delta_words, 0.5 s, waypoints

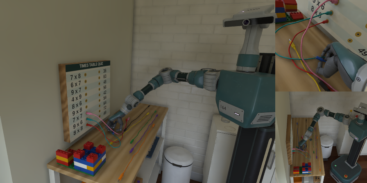R -119 503 879, 1 97 -24, -100 -1 -7, 10, tips 17 29 106, 18 65 108, 6 43 74, -10 40 66, -21 39 59. Base. Camera 511, 1 26 97, 100 -5 0

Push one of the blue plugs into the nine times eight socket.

R down 10 near 1 tipaway 0 close 1t500500500m500500500r500500500l500499500 B500500500
